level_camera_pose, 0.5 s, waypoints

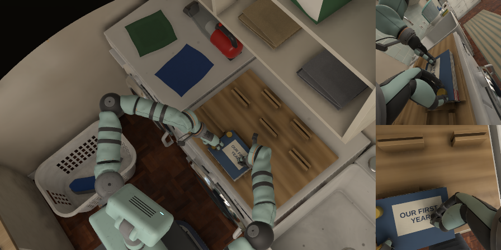R 1 1573 456, -73 63 27, 59 78 -23, 0, tips 13 32 103, 18 41 105, 4 37 103. L -106 1573 522, 2 100 0, -93 2 37, 15, tips 14 -26 104, 20 -52 105, 3 -54 105. Base. Camera 2485, -12 92 36, 99 13 0
R500893364427563527559578477000t500500500i500500500m500500500 L473893380502600500407502537015t500500500i500500500m500500500 B500500500

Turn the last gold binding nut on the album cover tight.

R500894364427562527558578478000t500502499i500498500m500503501 L474893381499600500415499553000t491473487i498513495m501515492
